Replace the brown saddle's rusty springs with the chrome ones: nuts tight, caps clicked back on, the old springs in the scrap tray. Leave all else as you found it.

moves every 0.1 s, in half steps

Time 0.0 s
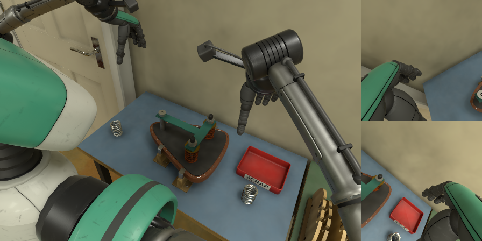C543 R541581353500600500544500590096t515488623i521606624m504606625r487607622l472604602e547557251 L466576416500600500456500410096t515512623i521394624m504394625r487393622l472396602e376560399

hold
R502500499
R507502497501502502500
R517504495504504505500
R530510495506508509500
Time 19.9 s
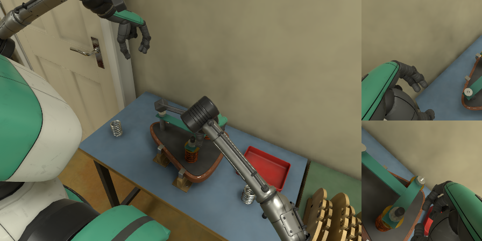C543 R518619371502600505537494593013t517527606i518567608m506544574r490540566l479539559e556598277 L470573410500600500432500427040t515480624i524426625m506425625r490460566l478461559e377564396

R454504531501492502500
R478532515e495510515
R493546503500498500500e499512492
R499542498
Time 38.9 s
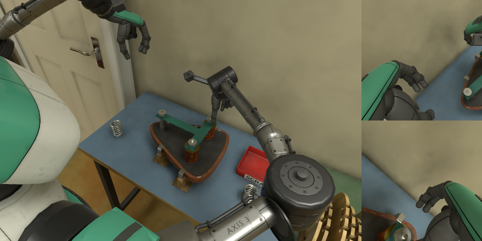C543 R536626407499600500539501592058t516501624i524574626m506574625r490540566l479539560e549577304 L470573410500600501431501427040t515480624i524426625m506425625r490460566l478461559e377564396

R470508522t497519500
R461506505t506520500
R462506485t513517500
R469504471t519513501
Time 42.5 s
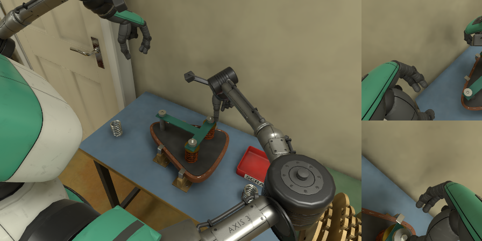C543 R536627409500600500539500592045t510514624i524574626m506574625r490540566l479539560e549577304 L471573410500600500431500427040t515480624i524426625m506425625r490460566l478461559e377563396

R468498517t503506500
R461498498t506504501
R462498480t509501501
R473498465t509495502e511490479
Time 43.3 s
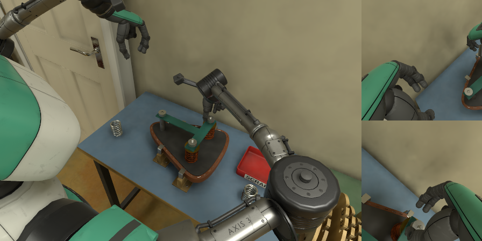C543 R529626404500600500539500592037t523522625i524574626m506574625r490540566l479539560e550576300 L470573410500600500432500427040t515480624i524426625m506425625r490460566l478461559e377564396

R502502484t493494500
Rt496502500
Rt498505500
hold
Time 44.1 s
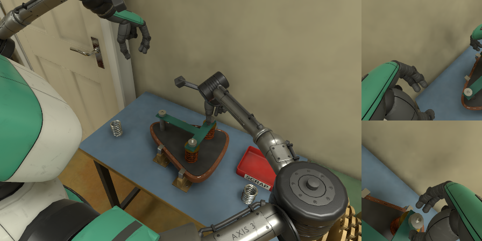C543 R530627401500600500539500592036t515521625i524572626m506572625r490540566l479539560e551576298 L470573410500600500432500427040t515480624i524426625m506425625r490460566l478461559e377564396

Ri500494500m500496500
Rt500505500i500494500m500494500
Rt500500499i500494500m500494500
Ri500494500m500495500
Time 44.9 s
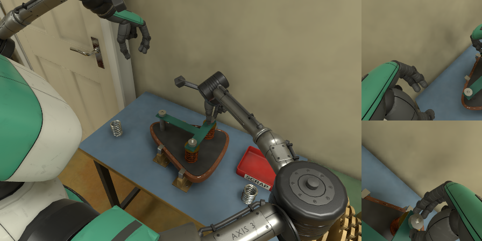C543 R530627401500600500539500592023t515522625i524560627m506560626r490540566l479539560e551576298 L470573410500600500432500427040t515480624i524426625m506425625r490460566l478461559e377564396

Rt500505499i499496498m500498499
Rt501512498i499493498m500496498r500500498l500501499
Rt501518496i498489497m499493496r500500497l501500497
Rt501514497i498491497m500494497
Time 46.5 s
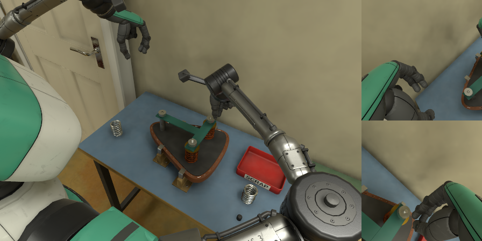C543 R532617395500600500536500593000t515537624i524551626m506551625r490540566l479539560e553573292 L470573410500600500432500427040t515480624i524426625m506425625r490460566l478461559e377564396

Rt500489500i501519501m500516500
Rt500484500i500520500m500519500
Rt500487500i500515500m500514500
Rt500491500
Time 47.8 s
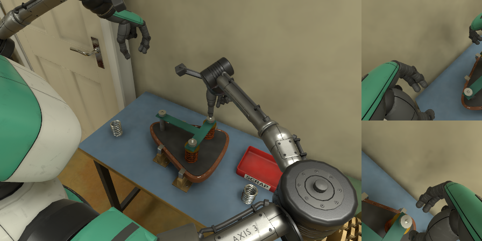C543 R530616399500600500537500593040t515519624i524575626m506574625r490540566l479539560e551573296 L470573410500600501432500427040t515480624i524426625m506425625r490460566l478461559e377564396

R494556513
R497554503
R500538500500500500500
R501520497
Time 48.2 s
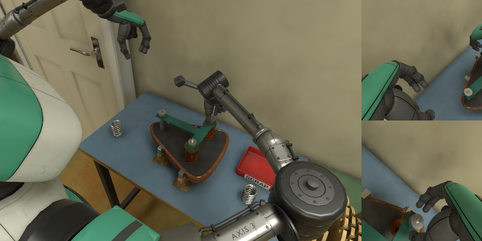C543 R529627401500600500539500592040t515519624i524575626m506574625r490540566l479539560e551577298 L470573410500600500431500427040t515480624i524426625m506425625r490460566l478461559e377564396

hold
hold
hold
R503498507
R508496514e495490509
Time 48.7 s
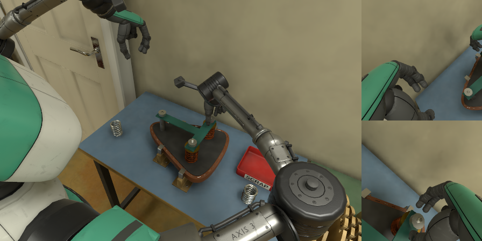C543 R530627401500600500539500592040t515519624i524575626m506574625r490540566l479539560e551577299 L470573410500600500432500427040t515480624i524426625m506425625r490460566l478461559e377564396

R521498515e496492506
R534498515e499500503
R535498523t499505500
R524500534t499509500
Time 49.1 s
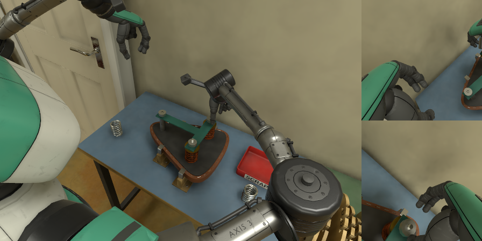C543 R535627405500600500539501592047t514512625i524575626m506574625r490540566l479539560e550577300 L470573410500600501432500427040t515480624i524426625m506425625r490460566l478461559e377564396

R501498540t501511499
R480500536t503509499
R466500518
R463498499t502500500
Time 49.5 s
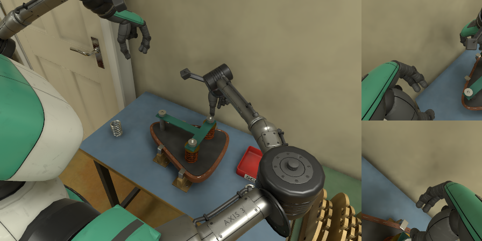C543 R533627412500600500539500592036t515523624i524575626m506574625r490540566l479539560e547577307 L470573411500600500432500427040t515480624i524426625m506425625r490460566l478461559e377564396

R469498480t500497501
R481498467t500496501
R502500463
R516500464t497495500
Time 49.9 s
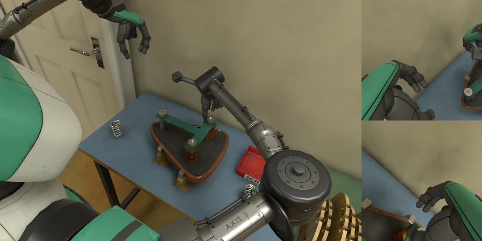C543 R528627406500600500539500592038t519521625i524575626m506574625r490540566l479539560e549577303 L470573410500600500432500427040t515480624i524426625m506425625r490460566l478461559e377564396

R515500468e512494471
R508500476t494500499
R499500487
Rt500501500
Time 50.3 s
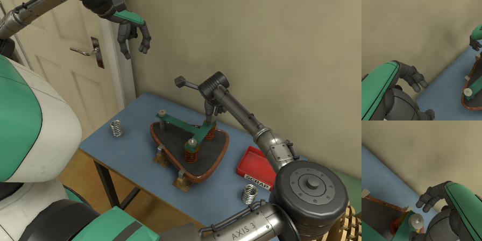C543 R530627401500600500539500592042t514518624i524575626m506574625r490540566l479539560e551576298 L470573410500600500431500427040t515480624i524426625m506425625r490460566l478461559e377563396

hold
hold
R499498498t501503500i500496500m500497500
Rt501505500i500494500m500495500
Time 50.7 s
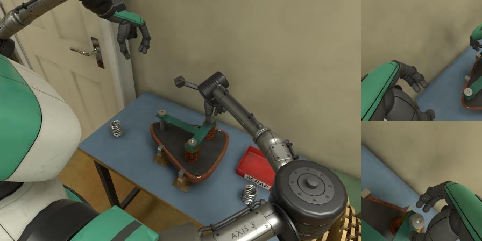C543 R530627401500600500539500592041t514519624i524575626m506574625r490540566l479539560e551576298 L470573410500600500432500427040t515480624i524426625m506425625r490460566l478461559e377563396

Ri500494500m500495500
Rt500504500i500493500m500495500
Rt500504500i500493500m500495500
Rt500504500i500493500m500495500
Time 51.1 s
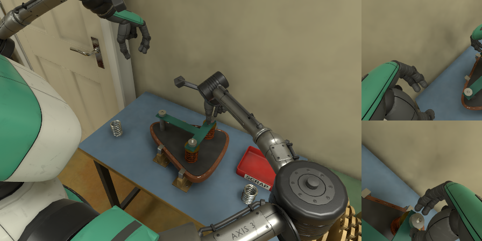C543 R529627401500600500539500592027t515524624i524565626m506568625r490540566l479539560e551576298 L470573410500600500432500427040t515480624i524426625m506425625r490460566l478461559e377563396

Rt500504500i500493500m500495500
Rt500499500i500493500m500495500
Ri499498499m500495500
Ri499499499m500495500
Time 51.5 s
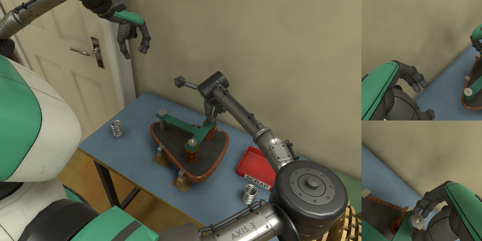C543 R529627401500600500539500592022t515524625i525560627m506562626r490540566l479539560e551576298 L470573410500600500432500427040t515480624i524426625m506425625r490460566l478461559e377563396

Rm500497500
Rt501509499i499493499m500498499r500500499l500500499
Rt501515497i499490498m500496498r500500497l500500497
Rt501515497m500495497l501500497
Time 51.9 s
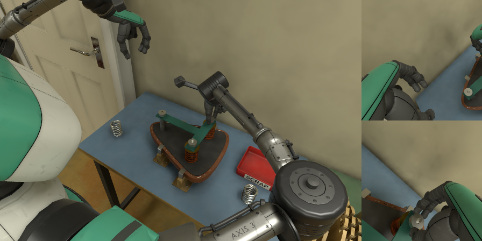C543 R529627401500600500539500592020t515525625i524560626m506561626r490540565l479539559e551576298 L470573410500600500432500427040t515480624i524426625m506425625r490460566l478461559e377563396

R500498500t500515497i499490497m500494497r500500497
R500484500t501514497r500500497l501501497
R500466500i498491497r500500497
R499448498r500500497
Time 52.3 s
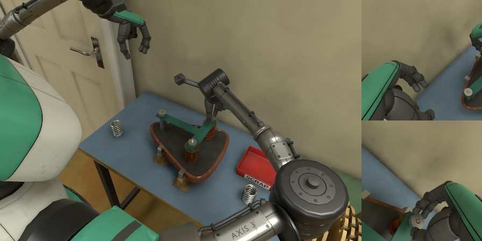C543 R530624401500600500539500592019t514525625i525558626m507560625r490540561l479540555e551575298 L470573410500600500432500427040t515480624i524426625m506425625r490460566l478461559e377563396

R500446494r500500497l500500498
R508464477500498500500t502515496m499494497l500500498
R520496458500494500500t503517496i497490497m499493497r500501497l500500498
R530524434500490500500t503519495i497489496m499492497l500501498e525512428
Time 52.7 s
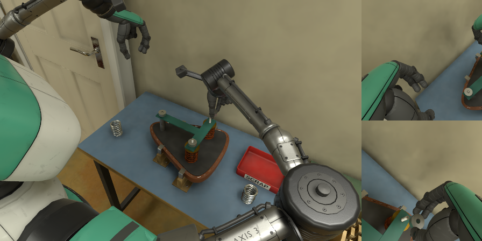C543 R531617397500600500537500593019t514525625i525559626m506560625r491540558l479540553e553573293 L470573410500600500431500427040t515480624i524426625m506425625r490460566l478461559e377563396

R537542419500488500500t503517496i498490497m500493498e527522410
R537556413500488500500t502514497i498491497m500495498r499501499e522526403
R535566415500488500500l500501499
R533572420500488500500r499501499
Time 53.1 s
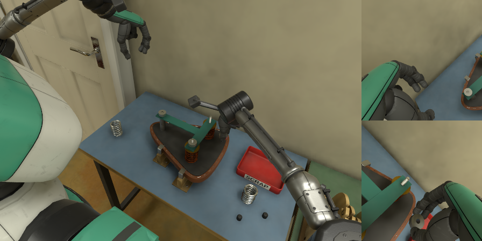C543 R538626381500600501530499595019t514525625i524559626m506560625r490541557l479541551e557579274 L470573410500600500431500427040t515480624i524426625m506425625r490460566l478461559e377563396

R531582426497486499500r500502499
R528590433497486499500
R526594445498488501500
R520600458498488501500
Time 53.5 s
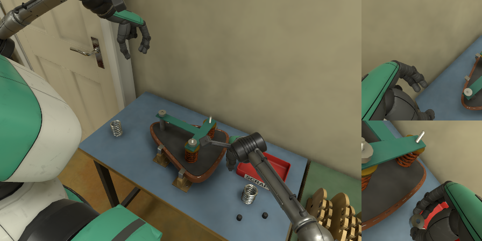C543 R544646365500600500520500598019t514525625i524559626m506560625r490543556l478542551e557586259 L470573410500600500432500427040t515480624i524426625m506425625r490460566l478461559e377564396

R514598471500488500500
R507580484500492500500
R502558493500496500500t502515496m500494498
R499538498t502517495i498490496m500494497e502502510
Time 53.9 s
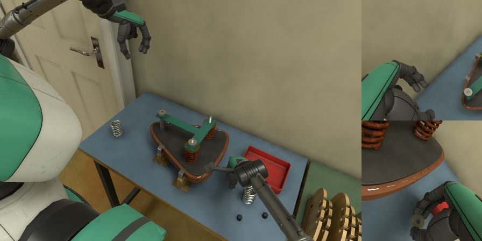C543 R546663361500600500513500599019t514525625i524559626m506560625r490543556l478542551e556590257 L470573410500600500432500427040t515480624i524426625m506425625r490460566l478461559e377563396

R500524500t502514497i498491497m500495498
R501510502t502515497i498490497m500494498
R500504500t502514497i498491497m500495498
Rt502516496
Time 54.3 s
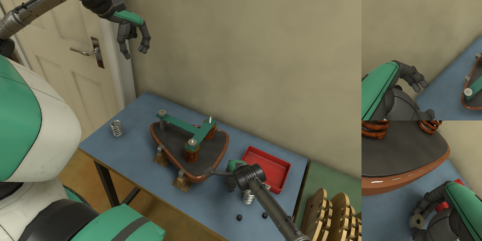C543 R546667361500600500513500599019t514525625i524558626m506560625r490543556l478542551e557590259 L470573410500600501431500427040t515480624i524426625m506425625r490460566l478461559e377563396

Rt503518495i498490496m500494497
Rt502514497i499492498m500495498
Rt501505499i500497499m500498499
R500500500t500499500i500501500m500501500
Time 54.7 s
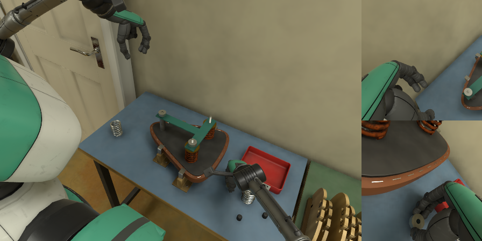C543 R546667361500600500513500599020t514524625i525559626m506560625r490543556l478542551e557590259 L470573410500600500432500427040t515480624i524426625m506425625r490460566l478461559e377564396

R500498500t500498500i499502500m500501500
R500494500t500498500i499502500m500502500
R500480500t500498500i499502500m500503500
R498462501502504499500t501495500i500506500m500507500r500499501l500499501
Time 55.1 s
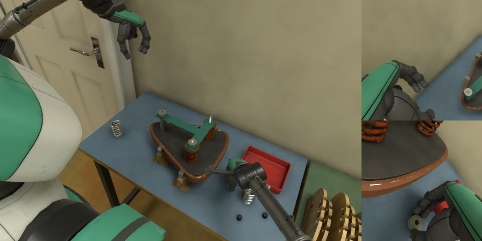C543 R546664362500600500514500599025t514522625i524561626m506563625r490543556l478542551e557590258 L470573410500600500432500427040t515480624i524426625m506425625r490460566l478461559e377564396

R492436501502524499500t501492500i500515499m500512500r500499502
R483414505500546500500t501495500i500513499r500498506l500499504
R470402512498564501500t500499500r500499504l500499504
R455400518500572500500t500503500i500502500l501499506
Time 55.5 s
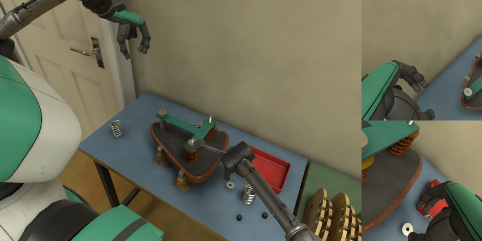C543 R543649362500600500541500591043t515516625i524574625m506574625r490541561l478540554e557587259 L470573410500600501432500427040t515480624i524426625m506425625r490460566l478461559e377563396

R442402521499576498500r500498503e506466592
R433408522499576498500r500498503l500500503e500458614
R426414525498576501500r500499503l500500502e484452635
R421418529498574501500r500500502e470454643
